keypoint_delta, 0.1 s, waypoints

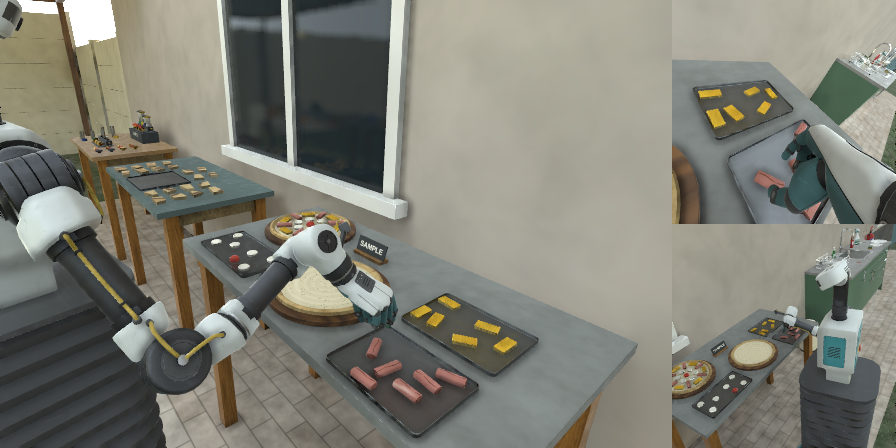R 85 499 725, 8 97 24, 94 1 -35, 25, tips 15 19 125, 15 75 125, 6 44 74, -10 40 66, -21 39 60. Base. Camera 585, 0 36 93, 100 0 0

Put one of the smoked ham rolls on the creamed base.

R499527500497501503506500500t500500500i500500500m500500501r500500500l500500500 B500499500
